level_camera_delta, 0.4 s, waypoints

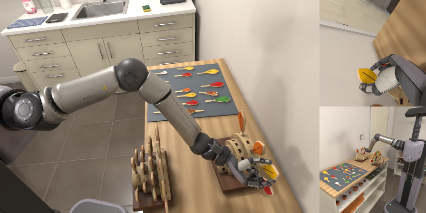R 243 557 314, 96 -24 -12, 9 73 -68, 25, tips 13 13 104, 13 64 105, 5 38 53, -8 35 47. Base. Camera 712, -7 67 74, 99 11 0

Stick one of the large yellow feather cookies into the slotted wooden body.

R500500503500500500486t501511498i501488498m500500500r500499501 B500500500
